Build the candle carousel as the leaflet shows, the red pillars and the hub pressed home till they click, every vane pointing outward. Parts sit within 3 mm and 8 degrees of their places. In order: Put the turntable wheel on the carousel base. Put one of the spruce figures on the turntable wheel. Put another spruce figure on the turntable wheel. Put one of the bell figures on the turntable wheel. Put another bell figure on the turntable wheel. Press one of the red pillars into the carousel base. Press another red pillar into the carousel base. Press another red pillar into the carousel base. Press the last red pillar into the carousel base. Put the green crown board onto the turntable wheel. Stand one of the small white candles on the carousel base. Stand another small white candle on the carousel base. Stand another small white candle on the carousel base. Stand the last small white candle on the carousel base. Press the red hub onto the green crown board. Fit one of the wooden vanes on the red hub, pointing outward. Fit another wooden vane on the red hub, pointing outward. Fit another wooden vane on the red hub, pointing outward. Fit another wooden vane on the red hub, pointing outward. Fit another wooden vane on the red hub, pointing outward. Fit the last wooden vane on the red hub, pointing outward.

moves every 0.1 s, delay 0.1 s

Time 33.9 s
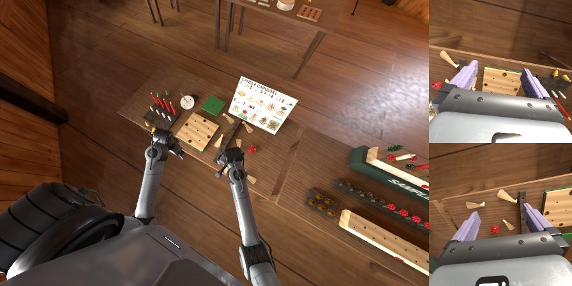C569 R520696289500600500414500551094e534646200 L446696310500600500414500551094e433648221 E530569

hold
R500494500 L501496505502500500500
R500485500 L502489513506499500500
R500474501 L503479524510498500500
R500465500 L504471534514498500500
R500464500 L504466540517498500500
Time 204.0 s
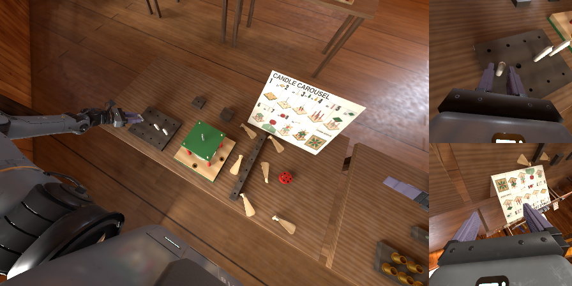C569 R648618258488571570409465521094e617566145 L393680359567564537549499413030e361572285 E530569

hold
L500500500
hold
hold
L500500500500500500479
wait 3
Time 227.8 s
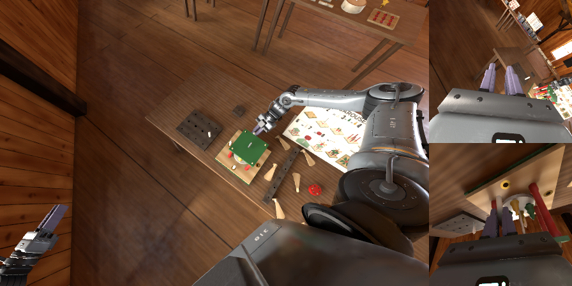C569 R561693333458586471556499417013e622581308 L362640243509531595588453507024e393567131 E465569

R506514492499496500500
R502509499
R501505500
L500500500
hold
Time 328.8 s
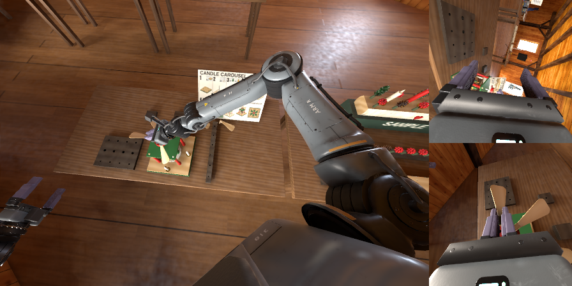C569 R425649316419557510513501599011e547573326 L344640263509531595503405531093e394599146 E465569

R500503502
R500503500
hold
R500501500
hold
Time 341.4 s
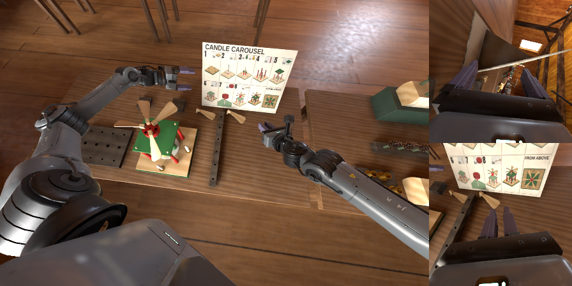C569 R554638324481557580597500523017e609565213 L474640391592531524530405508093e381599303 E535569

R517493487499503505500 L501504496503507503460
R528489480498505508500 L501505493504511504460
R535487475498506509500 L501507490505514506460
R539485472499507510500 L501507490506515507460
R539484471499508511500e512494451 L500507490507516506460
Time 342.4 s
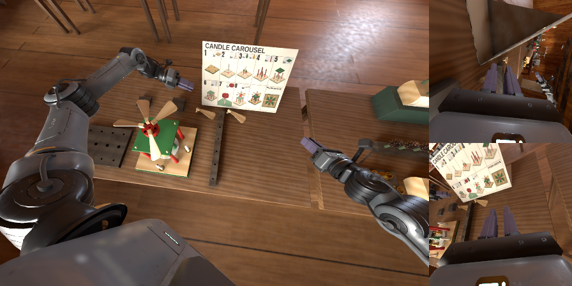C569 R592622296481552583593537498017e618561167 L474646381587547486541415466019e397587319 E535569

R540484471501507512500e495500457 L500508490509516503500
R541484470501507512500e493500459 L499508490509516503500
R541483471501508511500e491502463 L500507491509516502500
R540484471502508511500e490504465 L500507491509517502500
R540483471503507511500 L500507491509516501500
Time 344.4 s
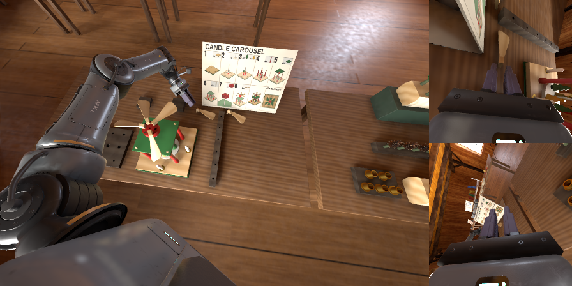C569 R653597251492530595552582478017e604566127 L472662369556565448475454415019e427577329 E535569

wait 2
L511500497
L521501493
L524504491501500500500
L520507490
L511508492
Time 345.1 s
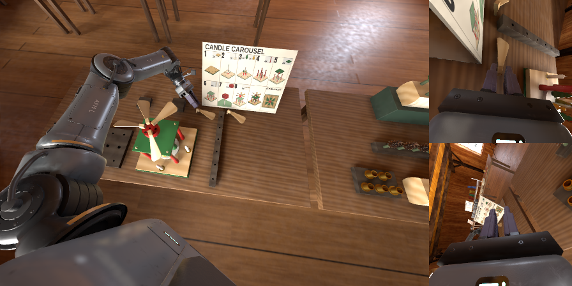C569 R653597251492530595552582478017e604566127 L481664365555565449475454415019e428577329 E535569

L504507495
L500504498
hold
hold
L501500500
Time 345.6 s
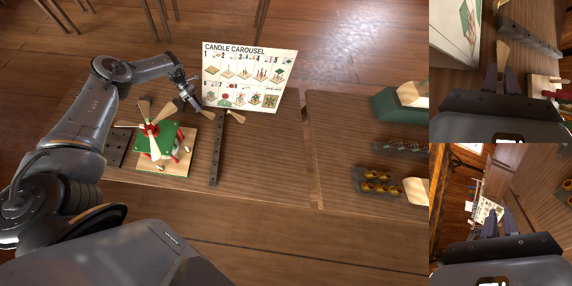C569 R653597251492530595552582478017e604566127 L482666364556565449475454415019e427578329 E535569

hold
hold
hold
L500501499500501500500
hold
L500501499
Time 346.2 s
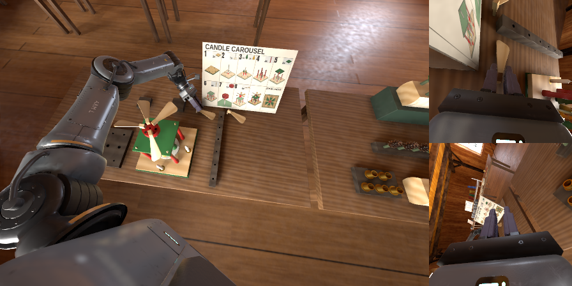C569 R653597251492530595552582478017e604566127 L483666363555565448474454415019e428578329 E535569

hold
hold
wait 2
L501500500500500500481
hold
L500500500
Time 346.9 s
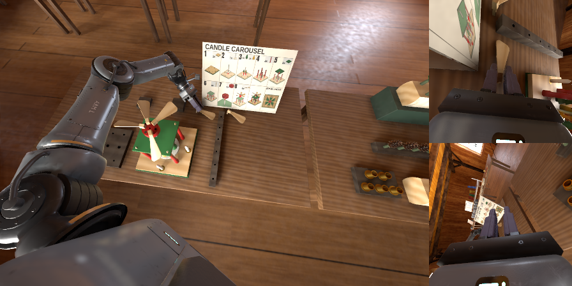C569 R653597251492530595552582478017e604566127 L483667363555565448474454415019e428578329 E535569

hold
hold
hold
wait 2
L500490500
L500479500
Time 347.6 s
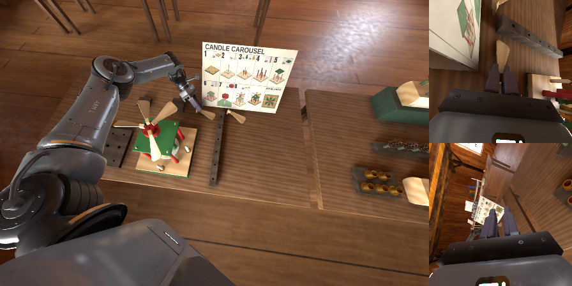C569 R653597251492531595552582478017e604566127 L483665363555565448474454415011e427577329 E535569

L500467501
L499461501e490478501
L500463500e492480500
L500471499
L500481499
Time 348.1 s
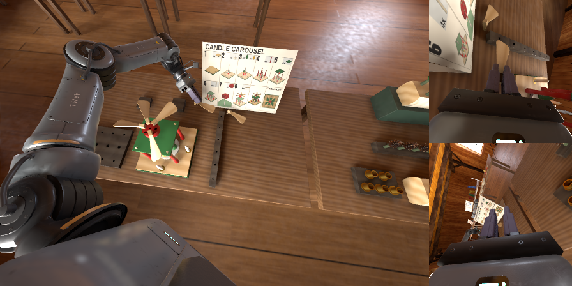C569 R653597251492530595552582478017e604566127 L483646363555566449474455415011e420566329 E535569

L500490500
L501496500
hold
hold
hold
R500499500 L500499500
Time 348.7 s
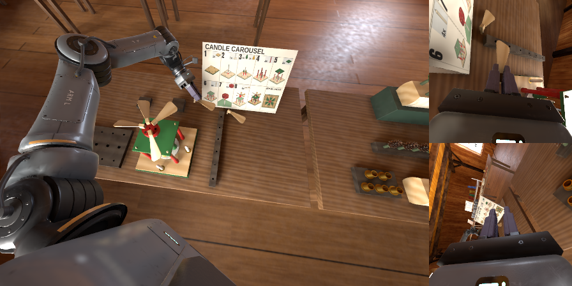C569 R653597251492530595552582478017e604566127 L483644363555565448474454415011e420564329 E535569

R500495500e500496500 L500495500e500495500
R500487500e500488500 L500488500e501488500
R500480500e500481500 L500480500e500481500
R500476500e500479500 L500476500e499477500
R500475500e500479500 L500475500e499476500
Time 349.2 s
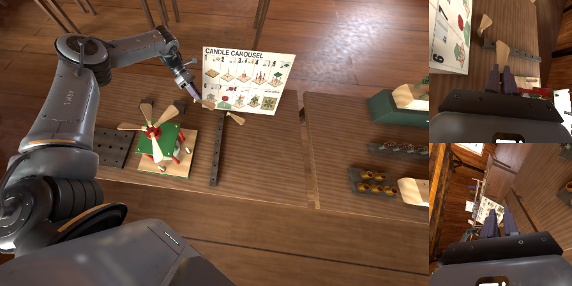C569 R653595251492530595552582478017e604568127 L483643363555565448474455415011e420565329 E535569

R500477500e500478500 L500477500e500477500
R500479500e500478500 L500478500e501478500
R500482500e500478501 L500482500e501480500
R500489500e501483501 L500489500e502487500
R500497500 Le501496501
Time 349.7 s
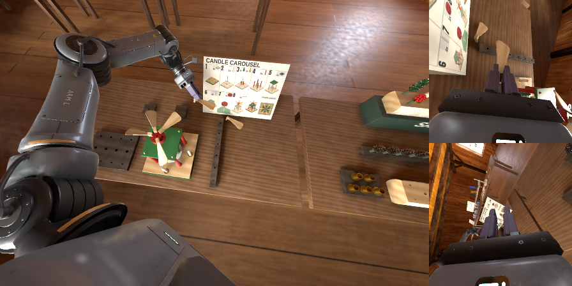C569 R653597250492531595552582478017e604567127 L483645363555565448474454415011e420565329 E535569

hold
hold
hold
hold
L498491502501500499500
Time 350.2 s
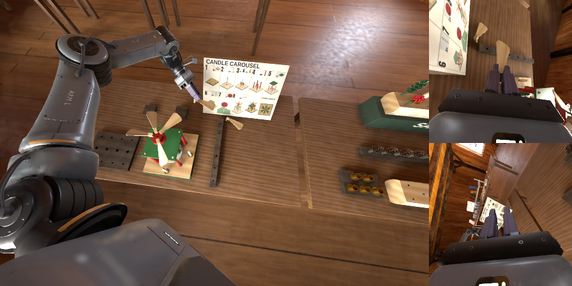C569 R653597251492530595552582478017e604567127 L483644363555565448474454415011e420565329 E535569

L494482505502499498500
L485475509503498497500
L476471509504498496500
L471471496505498495500
L470475479505498495500
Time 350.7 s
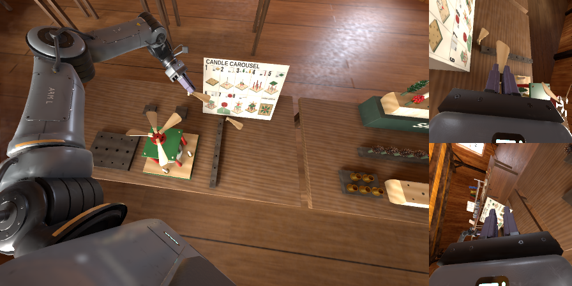C569 R653597251492530595552582478017e604567127 L471629364562565456474464410011e406558325 E535569

L473482464505497495500
L478486456506497495500
L480488453506497495500
L480488453505497495500
L480488453506498495500
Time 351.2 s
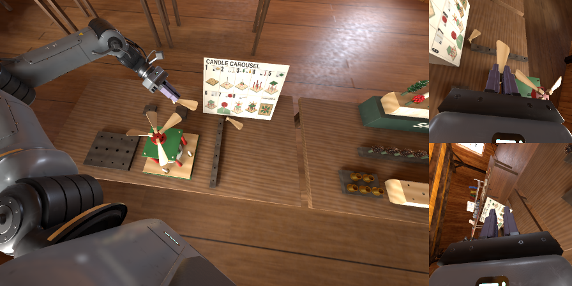C569 R653597251492530595552582478017e604567127 L460623343569564466477475406011e370564302 E535569

L480489453506498495500e462523445
L480489453505498495500
L480489452505498495500
L479490452506497496500
L480490453506497496500e485522434
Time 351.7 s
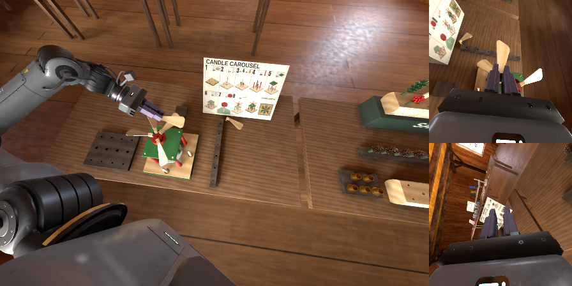C569 R653597251492530595552582478017e604567127 L447616314577561480482491402011e352577269 E535569

L487494456505498496500e493522440
L496499461505499496500e498518449
L507507472504499497500e501513465
L515512483503499498500e502510482
L515510493
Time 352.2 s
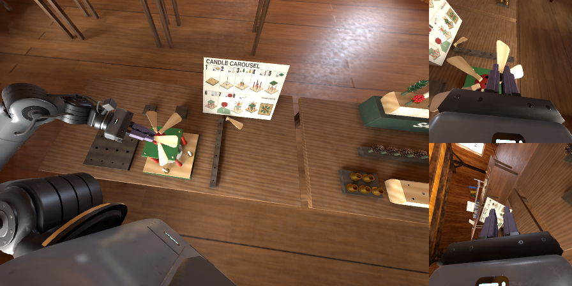C569 R653597250492531595552582478017e604567127 L448618298580558486484499401011e351586245 E535569

L509506498
hold
L500501500
hold
hold
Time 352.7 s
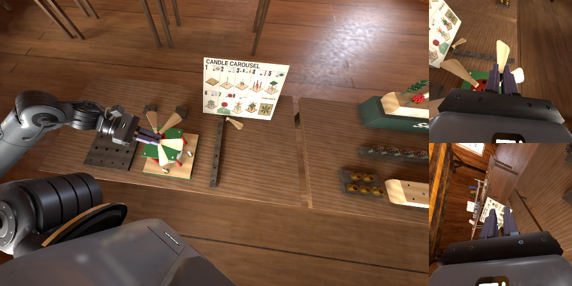C569 R653597251492530595552582478017e604567127 L451619298581558487484500401011e351587246 E535569

hold
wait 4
L502503507
L504507514501500500500
L504508518
L503508517e501500515
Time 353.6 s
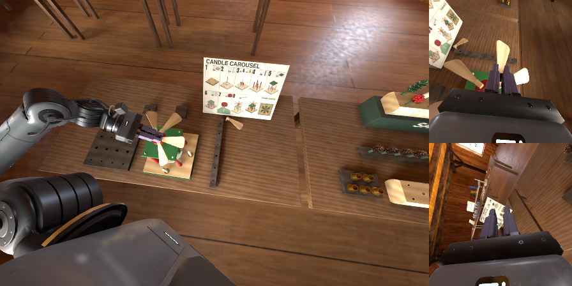C569 R653597251492530595552582478017e604567127 L452622303581558487484500401011e351585251 E535569

L502506512
L501505506
L500504502
L500503501
hold
